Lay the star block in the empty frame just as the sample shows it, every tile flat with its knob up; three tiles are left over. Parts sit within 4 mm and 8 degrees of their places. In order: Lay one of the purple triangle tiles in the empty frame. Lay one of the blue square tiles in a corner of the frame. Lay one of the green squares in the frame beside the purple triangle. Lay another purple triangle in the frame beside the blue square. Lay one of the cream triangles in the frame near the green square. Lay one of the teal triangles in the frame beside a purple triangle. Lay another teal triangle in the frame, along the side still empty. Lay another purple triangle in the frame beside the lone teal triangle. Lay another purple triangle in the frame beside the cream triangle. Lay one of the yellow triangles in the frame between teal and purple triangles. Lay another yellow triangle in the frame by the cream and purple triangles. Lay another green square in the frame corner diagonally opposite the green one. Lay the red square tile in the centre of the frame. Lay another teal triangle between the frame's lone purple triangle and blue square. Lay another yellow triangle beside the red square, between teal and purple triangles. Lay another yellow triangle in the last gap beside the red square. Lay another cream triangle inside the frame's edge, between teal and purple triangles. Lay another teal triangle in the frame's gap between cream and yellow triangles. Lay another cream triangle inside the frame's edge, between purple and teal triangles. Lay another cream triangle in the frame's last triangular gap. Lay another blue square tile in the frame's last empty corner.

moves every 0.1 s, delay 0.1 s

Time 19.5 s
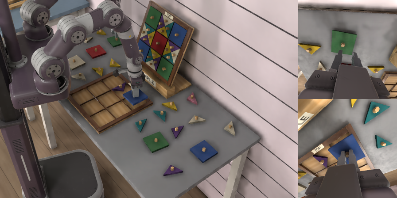C544 R483831604500600499527499404013e461709590 L453832734500600499548499412032e421724697

R500508503 L501509503502501500500
hold
hold
hold
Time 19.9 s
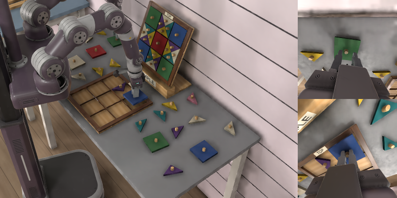C544 R484835607500600500527500404013e461713592 L454836737500600500545500411032e422730699

R499499499
hold
L500499499
R500500497 L500498498
hold
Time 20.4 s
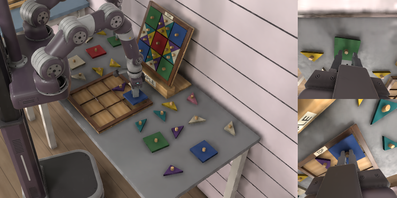C544 R483835607500600500527500404013e461713592 L455836737500600500545500411032e422730699

L500498498
hold
hold
R498500497 L498502501
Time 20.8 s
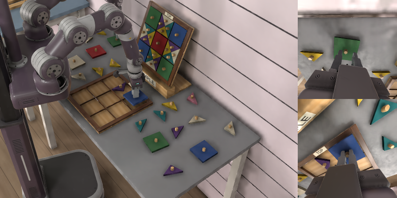C544 R484835607500600500527500404013e461713592 L455836737500600500545500411032e422729699

R497501495500501500500 L497506502
R498502496 L497508501
R499504497 L498509500
R499506498 L499509500
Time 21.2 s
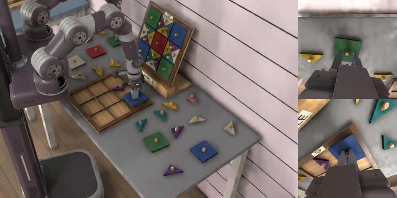C544 R483836606500600500526500403013e461713591 L454839738500600500545500411032e422732699

R499508498 L499508499
R499509499 L499504499
R499508499 L499502499
R499506499
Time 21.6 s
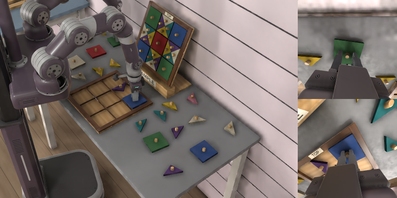C544 R483840606500600500526500403013e462716592 L454842738500600500545500411032e422735700

R500504499
hold
hold
L500499499
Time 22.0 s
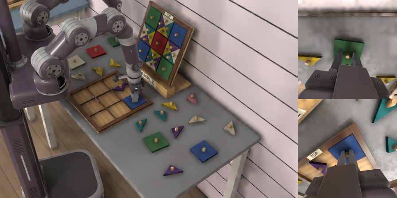C544 R483841606500600500526500403013e463718592 L454843738500600500545500411032e422736700

hold
R500499499
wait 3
R499499499500500500519 L499499499500500500468
hold
hold
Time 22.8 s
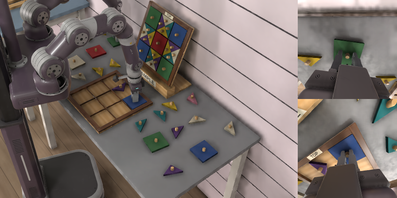C544 R483841606500600500526500403015e463718592 L454843738500600500545500411020e422736700

hold
L500498498
R500494499 L499492498
R500487498 L499483498
R502479496500501500500 L497475494
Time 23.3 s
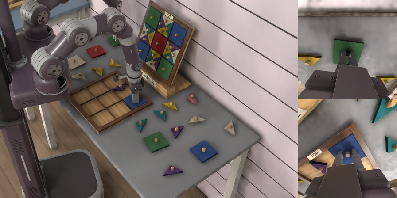C544 R483841606500600500526500403032e462717592 L454842738500600500545500411012e422735700

R505475492500502500500 L495470487
R512480486500504500500 L491475475500499500500
R518489480500506500500 L487485462499498500500
R523496476500507500500 L487493454499498501500
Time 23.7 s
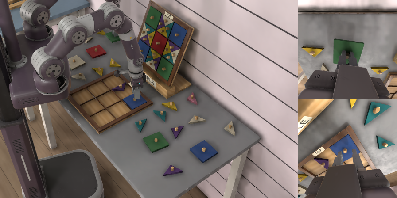C544 R485832604500600500524500403032e462710588 L453832735501600501545501411012e421721697

R525499474500507500500 L488497450499498501500
R526499474500508499500 L489499448499498501500
R525498474500508499500 L490499448499498500500
R525499474500508500500 L492499449500498500500
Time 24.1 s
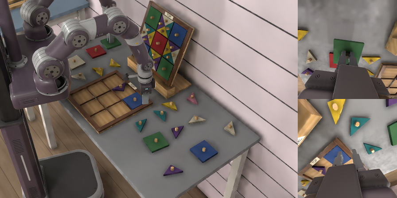C544 R497831593500600500512500401032e467711580 L447830712500600501548500412012e422711688

R525499474499508500500 L494499448500497500500
R525499474499507499500 L498499448
R525499474500508499500 L500499448499498500500
R525499475500508499500 L503499449499498500500
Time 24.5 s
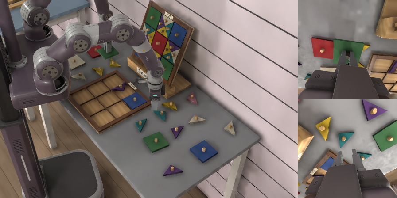C544 R508831582500600500500500400032e472714571 L446830690500600501551501414012e426706676

R525499475499508500500 L505499449499498500500
R525499475499508500500 L507500449499498500500
R524499475500508499500 L509500450499498500500
R525499475500507499500 L511500450499498500500
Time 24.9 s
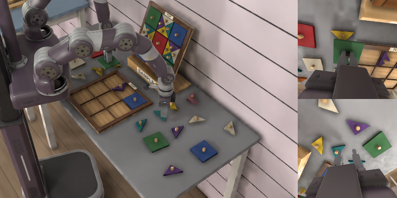C544 R519831571499600500488500401032e476719564 L449830668500600501554501416012e431705662

R524500476500507499500 L513501452499498500500
R520505479500506499500 L513505460499498500500
R515511485499505499500 L511510470
R508513492499503499500 L506513482499499500500
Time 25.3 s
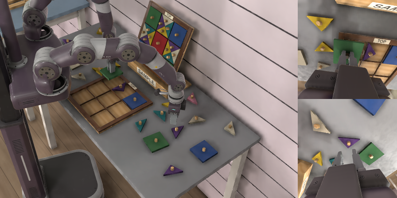C544 R529831562500600501478500402032e480726557 L454830650500600501556501417012e435706646

R503511497 L502512492
R500506500 L500507498
hold
hold
